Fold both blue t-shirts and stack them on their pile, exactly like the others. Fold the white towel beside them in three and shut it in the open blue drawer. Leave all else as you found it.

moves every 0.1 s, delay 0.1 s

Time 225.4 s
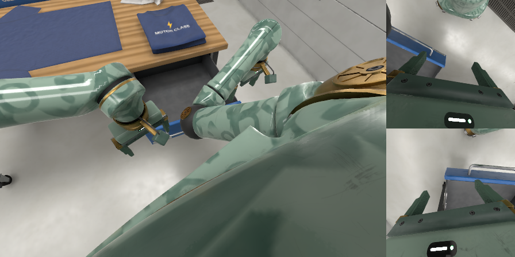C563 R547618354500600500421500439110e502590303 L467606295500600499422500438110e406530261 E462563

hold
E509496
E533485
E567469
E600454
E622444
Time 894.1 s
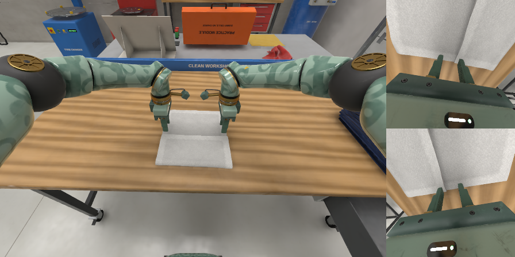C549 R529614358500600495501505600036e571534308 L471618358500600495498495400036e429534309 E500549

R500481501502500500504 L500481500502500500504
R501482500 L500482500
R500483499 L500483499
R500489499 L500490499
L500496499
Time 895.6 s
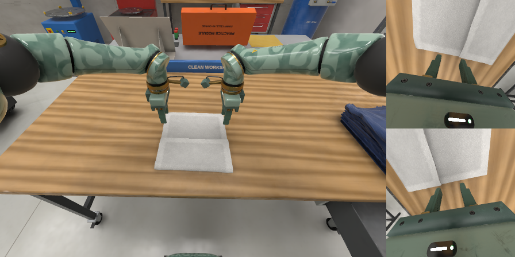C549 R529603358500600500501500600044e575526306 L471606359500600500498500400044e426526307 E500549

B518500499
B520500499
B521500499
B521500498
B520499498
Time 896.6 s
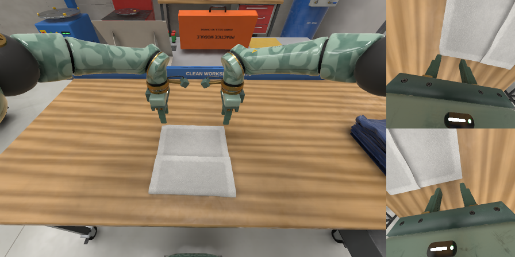C549 R530603358500600500501500600044e575526306 L471606359500600500498500400044e426526306 E500549

B511500499
B508500499
B506500500
hold
hold
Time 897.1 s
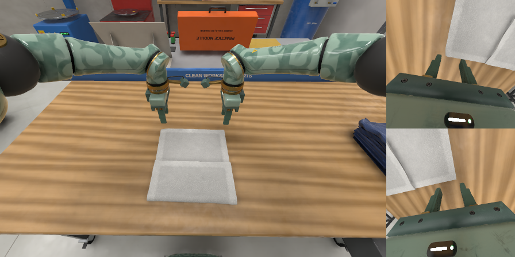C549 R529603358500600500501500600044e575526306 L471606359500600500498500400044e426526307 E500549

hold
R499512499 L499512499
R497525500 L497526500
R496531500500499500500 L497532501500499500500
R496530500 L497530500
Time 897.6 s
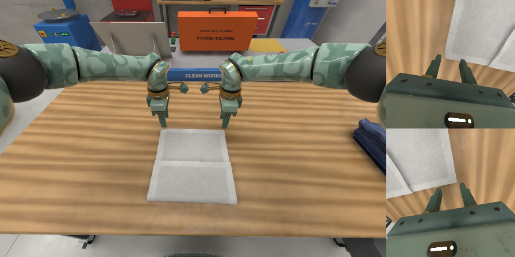C549 R529610358500600500501500600044e573529307 L470613359500600499499499400044e426530308 E500549

R497530499 L497529499501499500500
R497528499501499500500 L497527500
R498517500 L498517500
L500506500
R500499499500500500500
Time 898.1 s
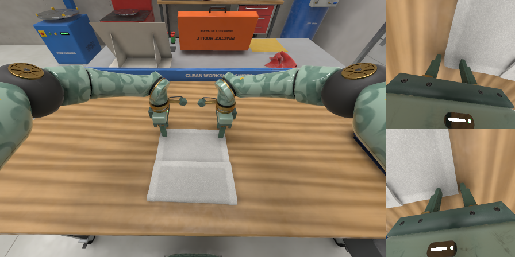C549 R527623359500600500500500600044e570539308 L469626359500600500500500400044e427539308 E500549

hold
hold
R500500500 L500500499
R500501499 L500502499
R500501499 L500503499
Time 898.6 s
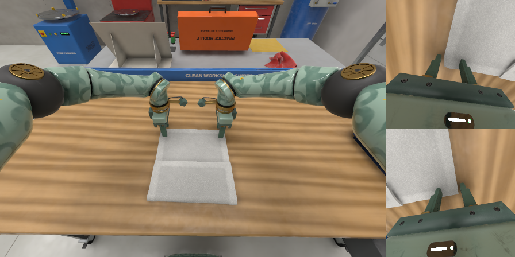C549 R527623359500600500500500600044e570539308 L469627359500600500500500400044e427539308 E500549

L500503500
R500501500 L500502500
L500502499
R500501499 L500503499
L500503500
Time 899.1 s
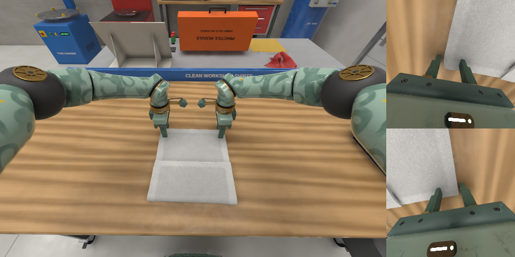C549 R527624359500600500500500600044e570540308 L469628359500600500500500400044e428540309 E500549

hold
R500500500
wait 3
R500501500
hold
R500501500
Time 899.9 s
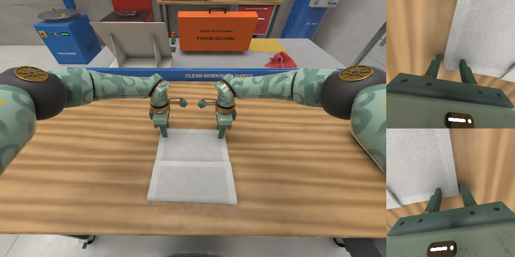C549 R527625359500600500500500600044e570540309 L469628359500600500500500400044e428540309 E500549

R500501500
R500502500
hold
L500503500
R500502500
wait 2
R500502500500500500494 L500503499500500500494
R500502499 L500503498
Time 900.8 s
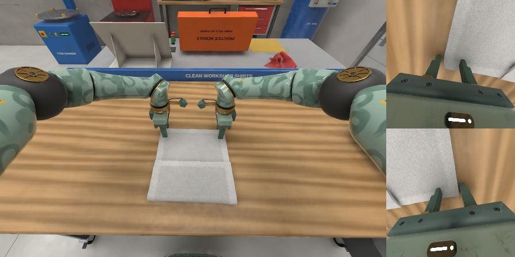C549 R527625359500600500500500600044e569540309 L469628359500600500500500400044e428541309 E500549

R500501498500500500490 L500503497501500500491
R500502497 L500503497
R500502497501500500496 L500503497500500500492
R500502496 L500503496500500500500
R500502496500500500493 L499503496500500500495
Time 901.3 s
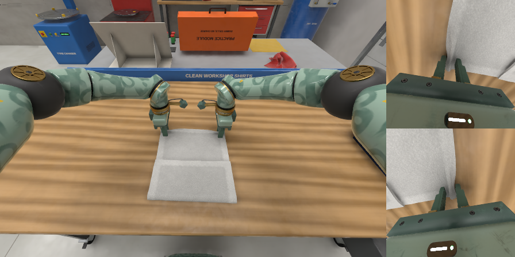C549 R527625358500600500499500600024e570540309 L469628358500600500500500400023e427540309 E500549

R500502496 L499503496
R501503497500500500494 L499503497500500500493
R501502496 L500503496
R501502496500501500496 L500503496500500500497
R500502496 L499503496
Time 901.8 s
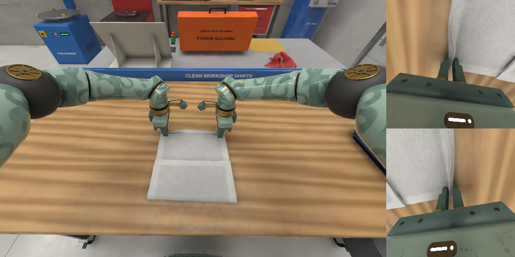C549 R527625356499600500499500600008e572539308 L469628356500600500500500400007e426540309 E500549

R500502496 L499503496
R500502496 L499503495
R501502496 L499503495
hold
hold
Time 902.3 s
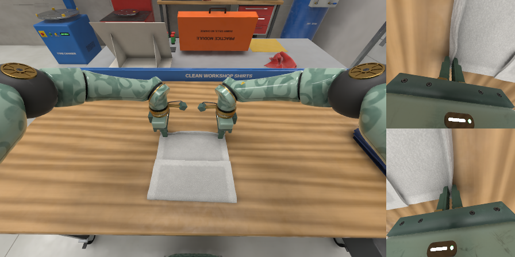C549 R527625354499600500500500600008e573539308 L469628355500600500500500400007e425539308 E500549

hold
L500503498
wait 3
R500493497500499499500 L500494496
R500483495 L500485494500500501500
R501479493501500499500 L499480493502499501500
R501480492502500499500 L499480491503500500495
R500482492503500500500 L500482491503500500500
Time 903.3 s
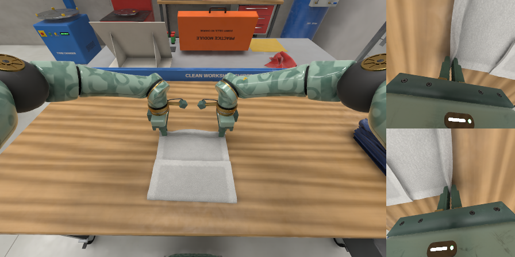C549 R527619352500600501500499600006e575534307 L469623353499600501500501400006e422534308 E500549

R500483491504500500500 L500483490503500500500
R501484487504500500500 L500483487504500500500
R500484484505500500500 L500484484505500500500
R500484482506500500500 L500485482506500500500
R500485481505500500500 L500486481506500500500
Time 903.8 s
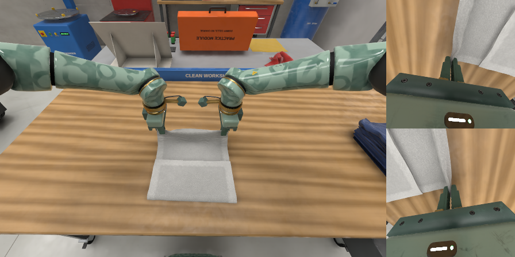C549 R527610347500600509499491600006e581525305 L469614346500600509500509400004e416525305 E500549

R501488479505500500500 L500488478506500500500
R501491476505500500500 L500490475506500500500
R500491474506500500500 L500491474505500500500
R500492474506500500500 L500493474505500500500
R500495475505500500500 L500496475506500500500
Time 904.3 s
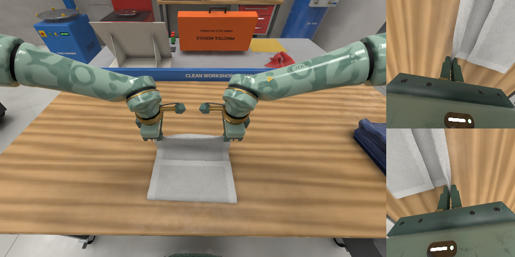C549 R527604335500598520499480598006e587518301 L469607334500598520500520402004e410518301 E500549

R500499478505501499500 L500499477506500500500
R500501479505501499500 L500501478506500500500
R500502479506500500500 L500502479505500500500
R501504478505500500500 L500505479505500500500
R501507479504500500500 L500508479505500501500
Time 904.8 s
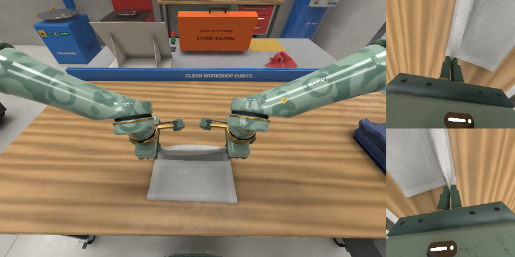C549 R527604322501595530500470595006e589515300 L469607322500595530500530405004e408516300 E500549

R500510480504500500500 L500510480505500501500
R500511480505500499500 L501511481505500500500e509505506
R500512483504499499500 L500513483504500500500e512508506
R500514486504500500500 L500514486504500500500e510509507
R500515488504500500500 L500515488504500500500
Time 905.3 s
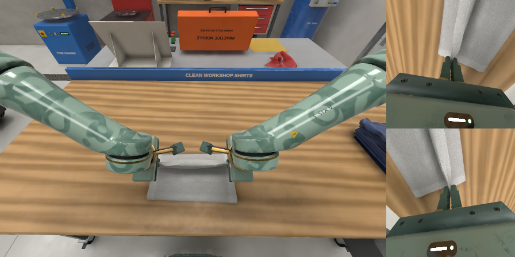C549 R527609312501593538499462593006e585518302 L469612311499592538500538408004e412518302 E500549

R501516488503500500500 L500516488503500500500
R500512490502500500500 L500513490502500500500
R500512489502500500500 L500512490502500500500
R500512490 L500512490502500500500
R500511492501500500500 L500511492e519501504
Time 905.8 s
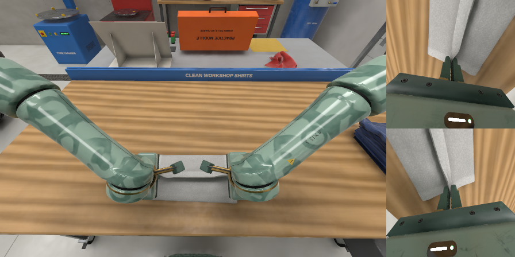C549 R527616306501590543500457590006e580524305 L469620306500590543500543410004e417525305 E500549

R501507495 L500507495e518493503
hold
hold
hold
R500499497 L500499497e508496500
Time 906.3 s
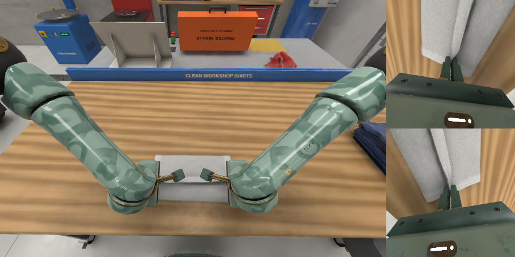C549 R527620304501590543500457590006e578528306 L469623303500590543500543410004e423525307 E500549

R500498493 L500499494501500500500e516491501
R500499491501499500500 L500499493e521487501
R500499492e493499501 L499499493e522486501
R500501494e489496501 L500501494e525487500
R500503495e487494502 L500503495e525489499
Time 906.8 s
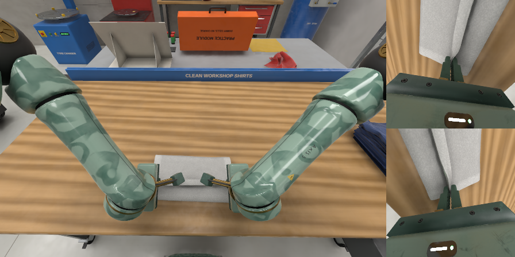C549 R527620301500590544499456590006e576527307 L469623301500590544500544410004e430520307 E500549

R500502497e491495501 Le516493500
hold
hold
hold
R500499498498501501506 L500499498499500500510
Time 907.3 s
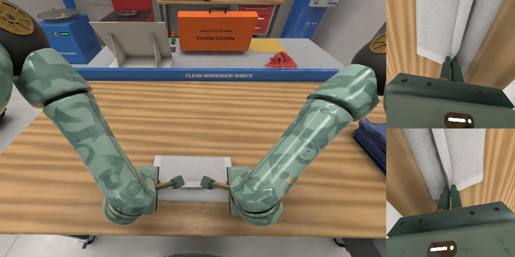C549 R527621300500590544499456590006e573526307 L469624300500590544500544410004e437517307 E500549

R500499497497501501518 L500499496497500499520
R500499496497500500500 L500499496496500499500
R500499494496500500500 L500499495496500500500
R500499487491500500500 L500500488491500500500e487499499
R501499479485500500500 L500500479485500500500e477504498
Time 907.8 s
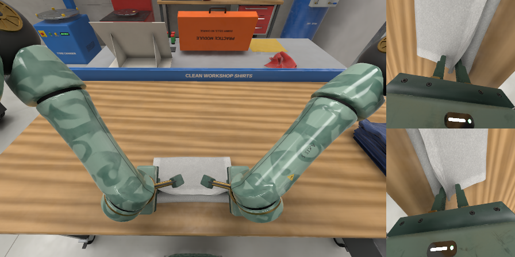C549 R527620297500593538500462593024e576525306 L469624298500593538500538407024e433516306 E500549

R500499476482500500500 L500500475483500500500e471507499
R499498476483501500506 L500498476484500500506e475508498
R499490484487501500500 L500489484487500500500e480495495
R499480493492500501510 L500480493491500500506e486484492
R500476497494500501500 L500476496494500500500
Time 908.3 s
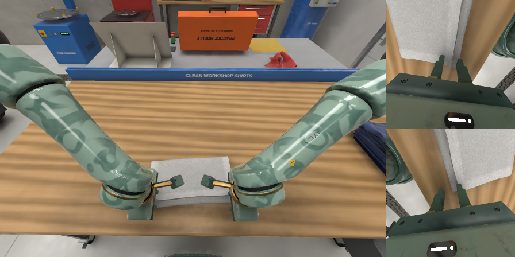C549 R527619287500599513501487599030e582524304 L469622287500599513501513401030e422517305 E500549

R500477497494500500500 L500477497495500500500
R500486498 L500486498496500500500
R500495500
L500500500500500500500
R500500500
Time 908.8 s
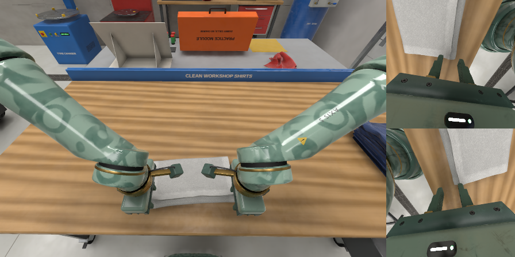C549 R527610287500600505500495600036e586518302 L469613286500600505501505400036e418510301 E500549

L500499500
hold
hold
hold
hold
R500500503499506500503 L499500502499493499503
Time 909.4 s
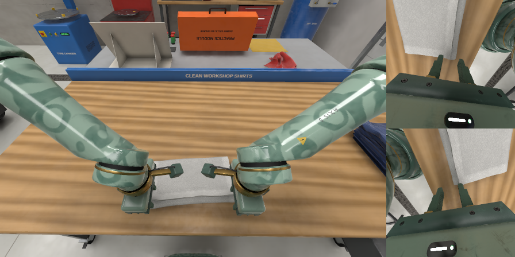C549 R527610287500600506500494600036e586518302 L469613287500600505501505400036e418510301 E500549

R501500507498512501504 L498500505499486498500
R501500508498515502500 L498500507499484498500
R500499508499515502500 L498500507498484498500
R500499507499515502500 L498500506498484498500
R500500508498515501503 L497500506499484498504
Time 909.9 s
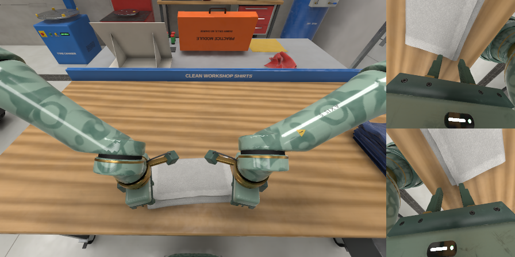C549 R527610290498600503523498597040e590521301 L468614290502600503526502403039e412513301 E500549

R500500508498515501500 L498500506499483498500e491504498
R500500508499514502500 L498500506498483498500
R500500507499514502500 L498499506498484498500
R500500508498515502504 L498500506499484498504
R500500509498515502500 L498500507499484498500
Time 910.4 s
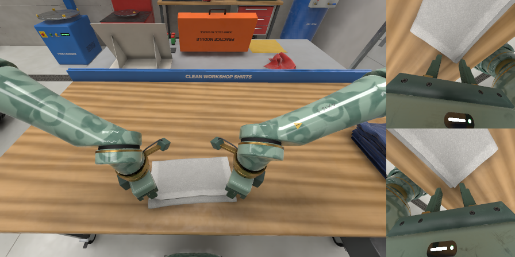C549 R528612296495600500549502587047e594525300 L467615294505600501554498416047e406517300 E500549

R501500508499514502500 L498500506499484498500
R500499507499514501500 L498499506499484498500
R500500507498515501500 L499499506498484498500
R499501508498515501500 L499501506498483498500
R499503507498515501504 L500503505498483498503
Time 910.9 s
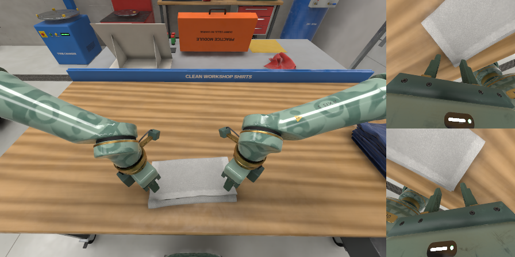C549 R528612300491600498571507570047e598528298 L466615297509600500577494437047e401521298 E500549

R499504506499515501500 L501504505498483498500e496505500
R499504506499515501500e503505500 L501503504498483498500e497505501
R499503507498515501500e502503500 L501503505499483499500
R498502507498515501500e503505499 L501502505499483498500
R499504505498515501500e503507499 L500504504498483498500
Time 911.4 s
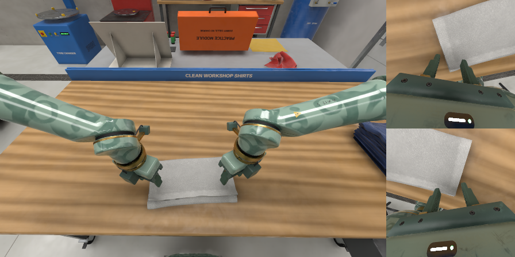C549 R527612304488599498589512544051e600531297 L467616300512599500594489468050e398524297 E500549

R499504506499515501500 L500504505498483498503
R499504507498515501503 L501504505498483498500
R499503507498515501500 L501503504498483498500
R499503506499515501500 L501503504498483498500
R499504506499514501500 L501503504498484499500
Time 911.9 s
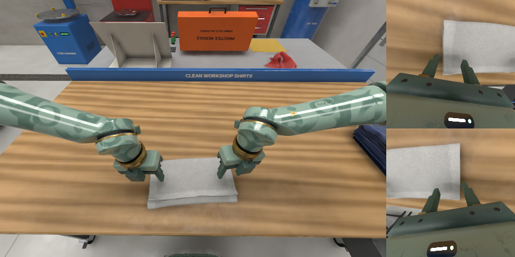C549 R527614307485599498597515520054e601534297 L467618302515599501599485497053e395528296 E500549

R499502504499509501500 L500502503499490499500
hold
hold
hold
R500506500 L501505499
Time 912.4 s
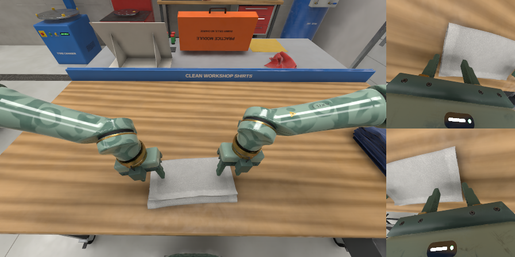C549 R526615308484599498598516509054e602536297 L467619303516599501598484509053e394530295 E500549

R500512501 L501511498
R500514501 L501514498
R500513500 L501513498
R500508500501500499500 L501507498501501501500
L500502499
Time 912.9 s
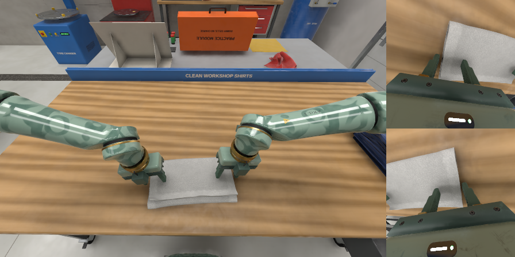C549 R526621309484599498598516509054e601539297 L467624302516599501598484509053e395534296 E500549

L500500500500500500500
hold
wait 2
R500500499 L500501499
R500501499 L500502499
R500502499 L500502500
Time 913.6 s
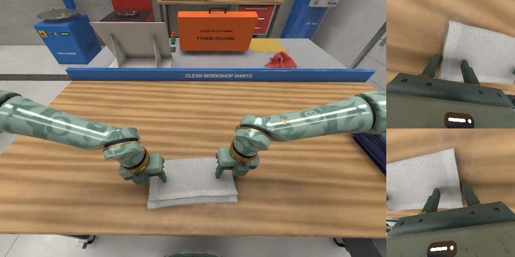C549 R526621309485599499598515509054e600540298 L468625302515599501598485508053e396535297 E500549

L500502500
R500501500 L500503499
R500501500 L500503499
L500503500
R500501499 L500502500
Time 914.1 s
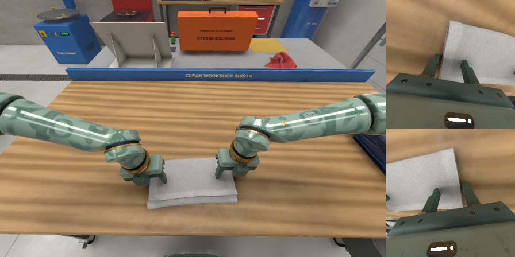C549 R526622309485599499598515509054e600540298 L468626302515599501598485508053e396536297 E500549

hold
hold
hold
R500500500 L500501500
R500501500 L499502500
hold
